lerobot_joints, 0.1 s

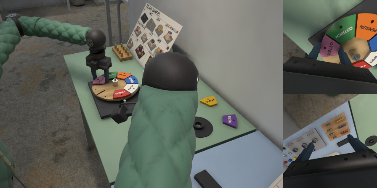R joints 119 58 -91 119 -65 103 -110, 598 -266 287, 0 0 -100, 11 99 0, 110. L joints 113 84 -108 130 95 -92 -83, 538 444 57, 0 0 -100, 78 -62 0, 56. Torso joints 489. Base. Camera 474 -559 706, 21 77 -60, 96 -26 -1
{"right_j1.pos": 119.2, "right_j2.pos": 58.5, "right_j3.pos": -91.0, "right_j4.pos": 119.2, "right_j5.pos": -64.9, "right_j6.pos": 102.9, "right_j7.pos": -110.2, "right_grip.pos": 100, "left_j1.pos": 113.3, "left_j2.pos": 84.0, "left_j3.pos": -107.9, "left_j4.pos": 130.4, "left_j5.pos": 94.9, "left_j6.pos": -92.4, "left_j7.pos": -82.5, "left_grip.pos": 51, "t1.pos": 488.6, "forward.pos": 0.0, "left.pos": 0.0, "turn_left.pos": 0.0}

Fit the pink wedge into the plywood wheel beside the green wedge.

{"right_j1.pos": 119.2, "right_j2.pos": 58.5, "right_j3.pos": -91.0, "right_j4.pos": 119.2, "right_j5.pos": -64.8, "right_j6.pos": 102.9, "right_j7.pos": -110.2, "right_grip.pos": 100, "left_j1.pos": 113.3, "left_j2.pos": 84.0, "left_j3.pos": -107.9, "left_j4.pos": 130.3, "left_j5.pos": 94.9, "left_j6.pos": -92.3, "left_j7.pos": -82.6, "left_grip.pos": 63, "t1.pos": 488.5, "forward.pos": 0.0, "left.pos": 0.0, "turn_left.pos": 0.0}
